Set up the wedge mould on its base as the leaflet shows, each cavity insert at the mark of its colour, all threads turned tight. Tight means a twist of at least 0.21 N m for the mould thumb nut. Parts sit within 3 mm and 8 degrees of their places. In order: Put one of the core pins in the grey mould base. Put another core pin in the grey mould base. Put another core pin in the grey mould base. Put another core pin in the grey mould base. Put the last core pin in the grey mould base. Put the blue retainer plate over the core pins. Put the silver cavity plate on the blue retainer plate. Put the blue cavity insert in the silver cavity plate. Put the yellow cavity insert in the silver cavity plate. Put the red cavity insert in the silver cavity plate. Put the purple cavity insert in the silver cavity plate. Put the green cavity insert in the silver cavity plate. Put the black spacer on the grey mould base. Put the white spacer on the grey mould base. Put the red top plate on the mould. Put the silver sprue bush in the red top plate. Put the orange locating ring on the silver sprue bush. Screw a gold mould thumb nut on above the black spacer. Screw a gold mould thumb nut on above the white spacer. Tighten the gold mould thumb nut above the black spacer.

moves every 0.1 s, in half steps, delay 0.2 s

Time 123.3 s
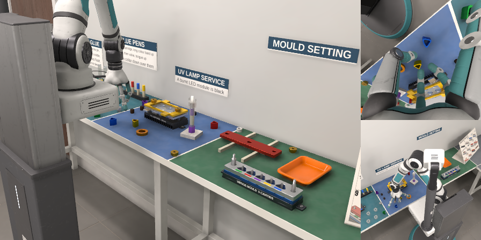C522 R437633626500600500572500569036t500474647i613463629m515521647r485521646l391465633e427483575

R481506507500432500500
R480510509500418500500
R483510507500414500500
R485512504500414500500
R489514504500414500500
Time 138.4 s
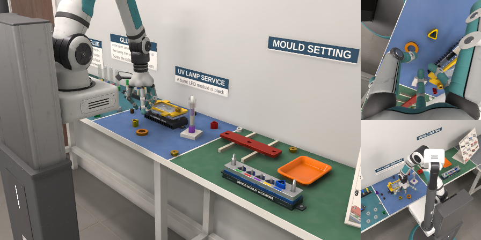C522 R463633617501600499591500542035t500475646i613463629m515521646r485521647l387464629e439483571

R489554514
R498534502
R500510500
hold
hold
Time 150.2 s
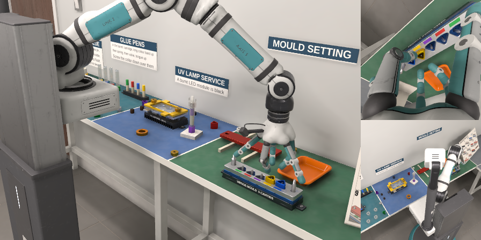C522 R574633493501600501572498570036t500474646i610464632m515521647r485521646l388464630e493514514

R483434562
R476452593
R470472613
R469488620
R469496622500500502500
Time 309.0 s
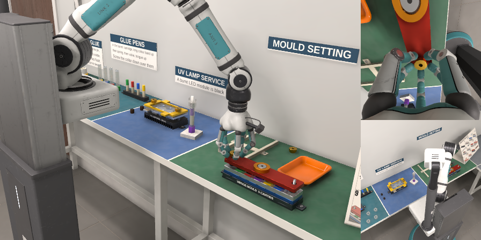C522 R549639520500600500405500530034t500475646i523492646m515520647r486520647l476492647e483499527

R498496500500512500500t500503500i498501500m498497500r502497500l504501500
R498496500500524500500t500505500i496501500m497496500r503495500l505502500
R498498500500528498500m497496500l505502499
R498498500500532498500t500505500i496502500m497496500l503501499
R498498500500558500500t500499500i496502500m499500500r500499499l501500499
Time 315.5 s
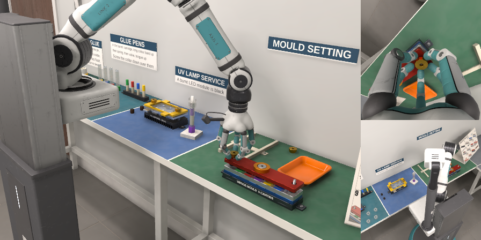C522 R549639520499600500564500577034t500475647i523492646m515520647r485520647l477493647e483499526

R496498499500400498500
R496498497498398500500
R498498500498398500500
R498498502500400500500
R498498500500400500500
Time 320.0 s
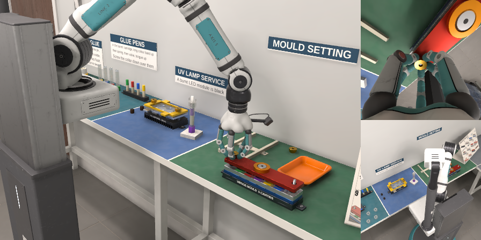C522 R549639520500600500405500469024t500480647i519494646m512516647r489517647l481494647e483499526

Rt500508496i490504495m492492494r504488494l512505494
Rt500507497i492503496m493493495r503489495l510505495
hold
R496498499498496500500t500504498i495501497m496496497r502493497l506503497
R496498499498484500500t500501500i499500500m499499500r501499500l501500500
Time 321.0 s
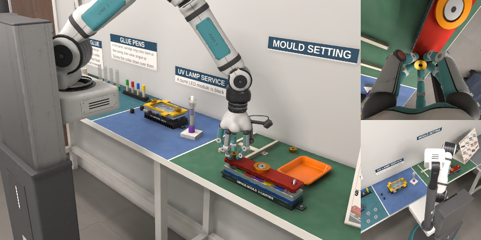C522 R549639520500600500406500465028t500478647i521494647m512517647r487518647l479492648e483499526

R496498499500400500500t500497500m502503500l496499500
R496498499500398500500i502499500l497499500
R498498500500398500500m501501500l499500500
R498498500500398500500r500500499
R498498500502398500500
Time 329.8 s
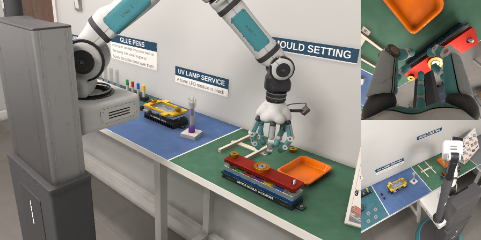C522 R577629515498600498435497424054t500465647i534489647m520528647r479529646l467489646e502500516

R527504543498418500500
R525504541498416500500
R523504541498416500500
R523504541498418500500
R524502539498418498500
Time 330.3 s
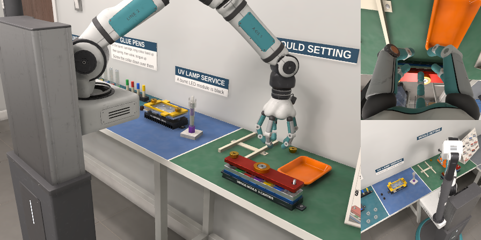C522 R585631527500600496509496400055t500464647i534489647m521528647r479529647l467489646e506505522

R524504539498416498500
R524504539498416498500
R526504539500416498500
R526504539500418498500
R525504541498418498500
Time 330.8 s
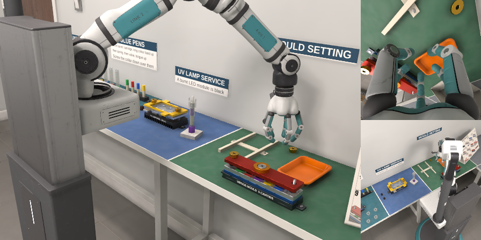C522 R592632538505600496577494437055t500464647i534489647m521528647r479529647l466489646e509510527

R525506543499416496500
R527508543501416496500
R529510544500416498500
R530514548502418498500
R532522550502418498500
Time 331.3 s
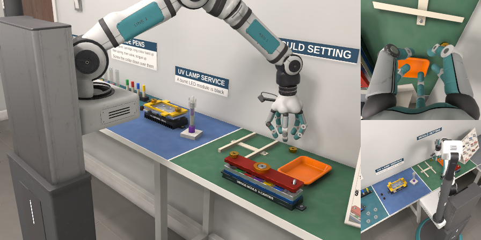C522 R600635550508600501599492511055t500464647i534489647m521528647r479529647l466489646e513517531

R532530548503422496500
R522540534500448498500
R509544518500476498500
R501528506
hold
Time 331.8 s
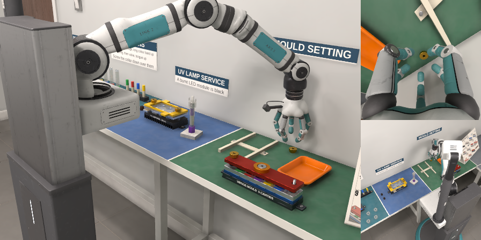C522 R608644562507600506573491568055t500464647i534489647m521528647r479529647l466489646e518532535

hold
hold
hold
hold
hold
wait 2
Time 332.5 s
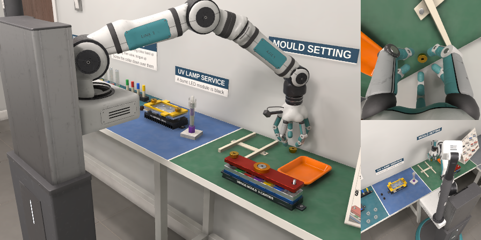C522 R608646562507599507572490568055t500464647i534489647m521528647r479529647l466489646e518532535

R504516501
R508534499
R504540499
R502532500
R500522500
R496514499
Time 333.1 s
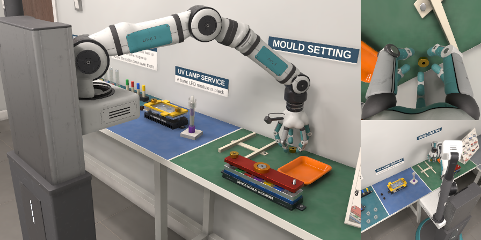C522 R610654563507599507572490568055t500464647i534489647m521528647r479529647l466489646e520539536

hold
R498500500
hold
R498498500500498500500
hold
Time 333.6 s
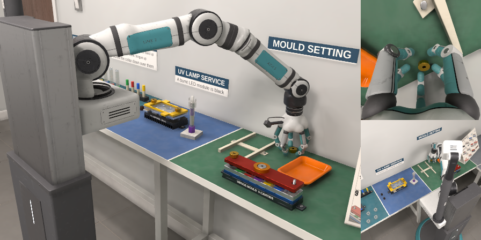C522 R610656563507599507572490568055t500464647i534489647m521528647r479529647l466489646e521541536

hold
Rt500503500i498501500m498497500r501499500l501500500
Rt500506500i494502500m496495500r503496500l505501500
Rt500509500i491503500m494492500r505493500l508503500
Rt500510500i489503500m494491499r506491500l510503500
Rt500506500i494502500m499499499r507491500l510504500
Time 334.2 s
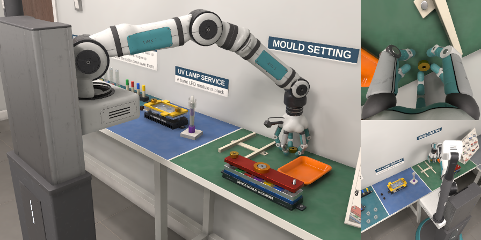C522 R610656563507599507572490569045t500470647i530491647m518524647r481526647l470490647e521541536

Rt500506500i494502500m500501499r500501500l505502500
Rt500502499i498501499m498500499r501501499
Rt500504498i494502497m494494498r504496497l503501498
Rt500507497i489503495m491488495r508489495l509503495
Rt500510495i486505492m489485492r511485492l514504492
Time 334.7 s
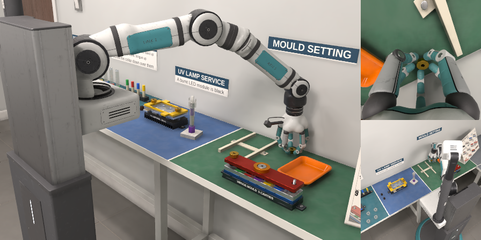C522 R610656563507599507572490569035t500478646i522493647m516522647r484522647l478493647e521541536

Rm491488493
Ri489505494r509489494l512505494
hold
hold
R498494500
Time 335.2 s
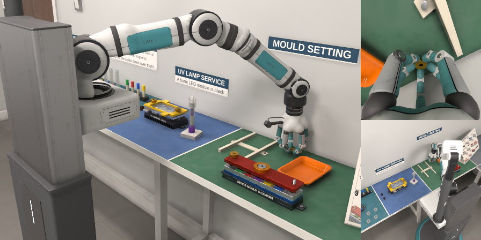C522 R610656563507599507572490569025t500482645i517494645m513517645r486517646l481493645e521541536

R498480500
R498462500
R496436499
R496414499
R498406498
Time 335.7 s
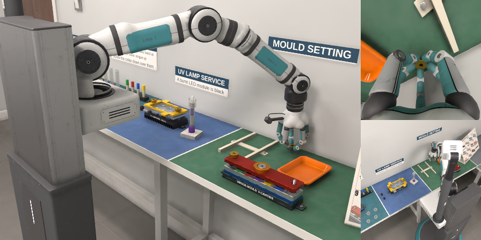C522 R610651563507599507572490569025t500482645i517494645m513517645r487517646l481493645e520538536

R495416491
R489436468
R484456442m491490494r509489493l511506494
R475476412
R468490389500496500500
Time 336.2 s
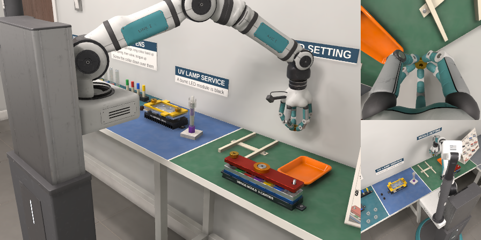C522 R608629556508599507572490569025t500482645i517494645m513517645r487517646l481493645e514520531

R467496385498468502500
R470496393498436502500
R474498406498422502500
R476498417496418501500
R476498425496418501500
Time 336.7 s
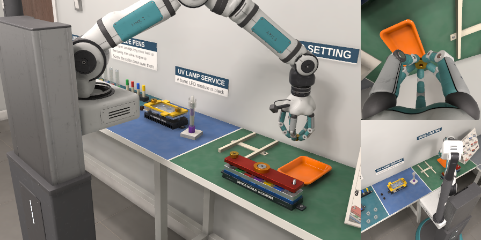C522 R601628529505600509546490588025t500482645i517494645m513517646r487517646l481493645e512512520

R478496427496418499500
R478498427496416499500
R478498427496416499500t500506497m490490493
R476498425496418499500
R475496421496418497500
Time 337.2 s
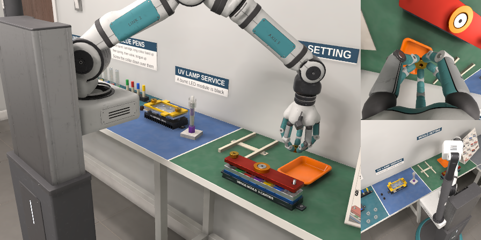C522 R595628506498600506462494592025t500482645i517494645m513517646r487517646l481493645e510510508

R473498412496422497500
R471500408496432497500
R476508425498460498500
R483516448
R490512474
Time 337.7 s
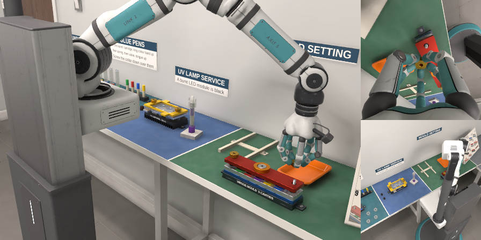C522 R588629483497600502415497553025t500482645i517494645m513517646r487517646l481493645e508508499

hold
hold
hold
Ri490504495m490490493r510488492l511507494
hold
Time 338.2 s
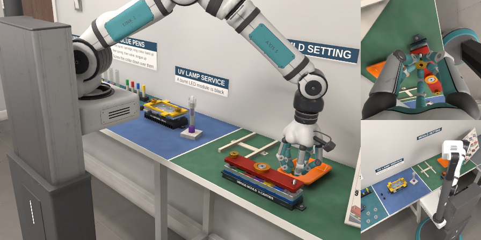C522 R587631480497600502415497552025t500482645i517494645m513517646r487517646l481493645e508509497

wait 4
R498500500
R500504500
R502506498
R500508500
R496508499
R496508499
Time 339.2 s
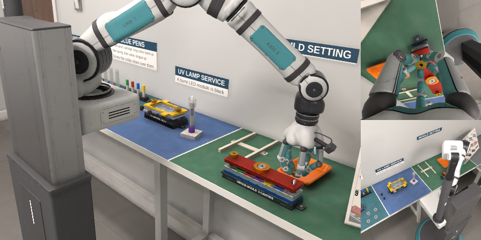C522 R588632480497600502415497552025t500482645i517494645m513517646r487517646l481493645e509510497

R496508499
R498508502
R498508502
R498508500
R498508500
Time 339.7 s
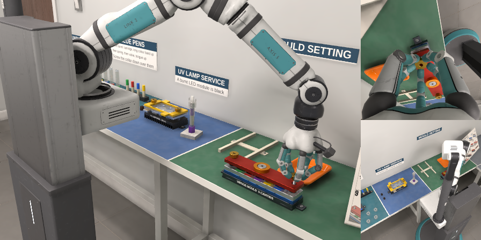C522 R588636480497600502415497552025t500482645i517494645m513517646r487518646l481493645e510512497

R498498500
Rt500505498i490505495m489491493l511506494
R498492500
hold
Ri490505494
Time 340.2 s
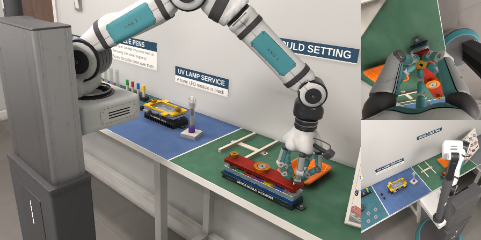C522 R588636480497600502415497552025t500481645i518494645m513517645r487517645l481493645e510512497

hold
hold
R498494500
R498490500
R498490500
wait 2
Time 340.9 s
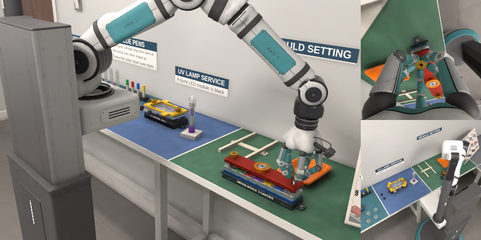C522 R588635480497600502415497552025t500481645i517494645m513517645r486517645l481493645e510512497

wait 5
R496496499
R494498499
R496502499
R498506500
R498508500
R498508500
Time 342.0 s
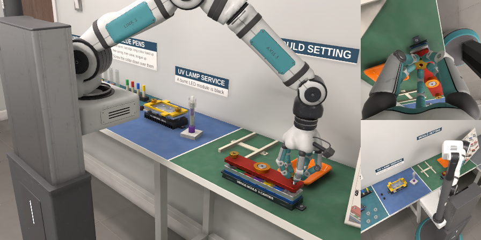C522 R587636480497600502415497552025t500481645i517494645m513517645r486517645l481493645e510512497

R498494500t500506497i490504494
hold
Rl512507493
hold
Rm491491494
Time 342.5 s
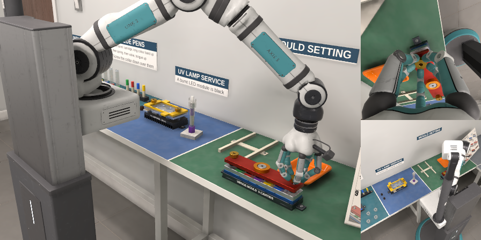C522 R587637480497600502415496552025t500481645i517494645m512517645r486517646l480493646e510512497

hold
R498498500i490504495
R498494502
R496492501
R496494499
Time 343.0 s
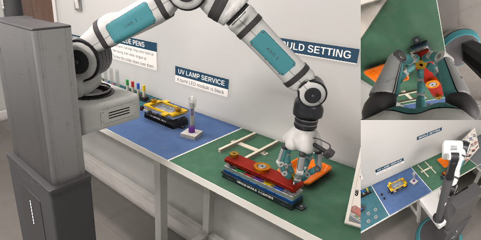C522 R588636480497600502415497552025t500482645i517494645m513517645r486517645l480493646e510512497

R498496500
hold
hold
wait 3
R498496500502498502500
R498498500503498507500
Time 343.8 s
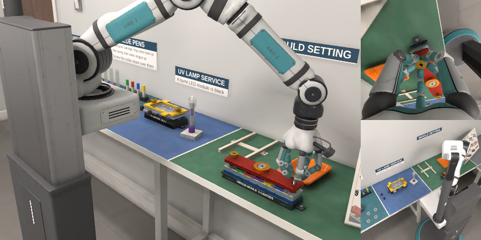C522 R587635480497600502415497552025t500482645i517494645m513517645r487517645l480493646e509511497

R498502500503500507500
R498506500
R498506500
R498506500
R498506500r511488491
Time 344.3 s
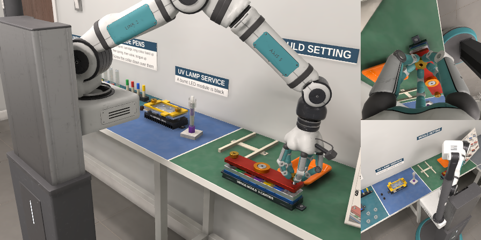C522 R588636480493600504415493552025t500482645i517494645m513517645r487517645l480493646e511514496

hold
hold
R496498499500524502500
R496498499500550502500
R494498497500576500500
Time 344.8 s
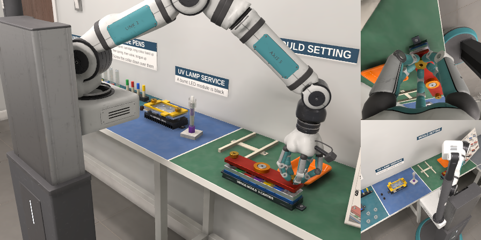C522 R588637480494600504416493554025t500482645i517494645m513517646r487518645l480493645e511515496

R494498497500594498500
R492498499500602500500
R492498499500604500500i491505494m489491493r510487491
R494498501500604500500
R494498501500604500500
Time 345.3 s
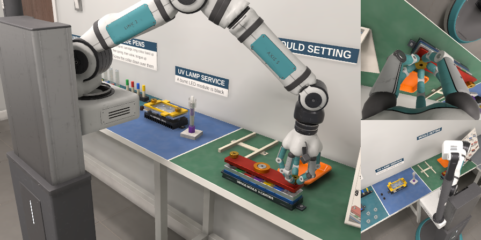C522 R587637480497600507472492596025t500482645i517494645m513517646r487518645l480494645e510513495

R494498501500602500500
R493498503500600500500
R495498503500598500500
R495498503500596500500
R495498503500592500500
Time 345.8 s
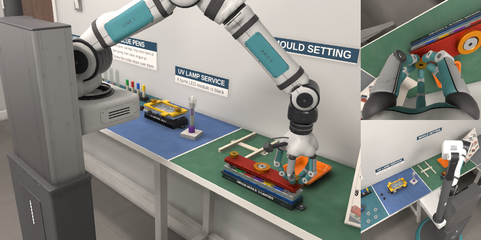C522 R587638480505600506571493570025t500482645i517494645m513517646r487518645l481494645e508509496

R497498504500592500500t500504498i491505495m488491493r509486492l512505493
R497498504500592500500
R497498504500590500500
R498498502500590498500
R500498502500590498500
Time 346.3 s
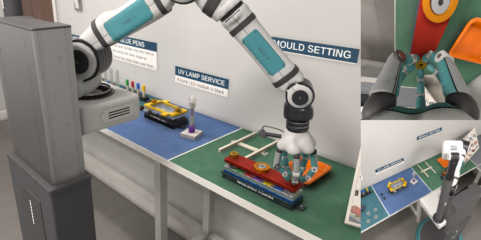C522 R587638481507600500599493490025t500482645i517494645m513517646r487518645l481493645e507508498

R500498502500592500500
R500498502500592500500
R500498502500594500500
R500498500500596498500
R500498500500598498500
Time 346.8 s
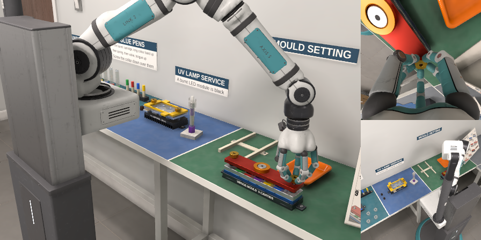C522 R587638481504600494557493418025t500482645i518494645m513517646r486517645l481493645e508509500

R500498500500600500500
R500498498500602500500
R500498498500604498500
R500498498500604498500
R500498498500604500500
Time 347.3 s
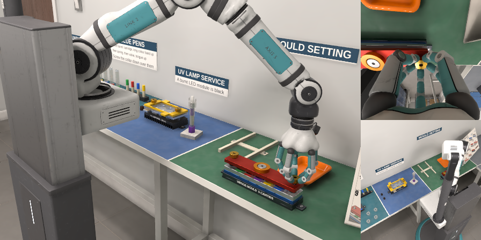C522 R588638481498600493466492406025t500482645i518494645m512517646r486517645l481493645e510512500

R499498496500604500500m490490493l511507494
R499498496500604500500
R497498495500606500500
R496498497498582500500
R498498498498538500500
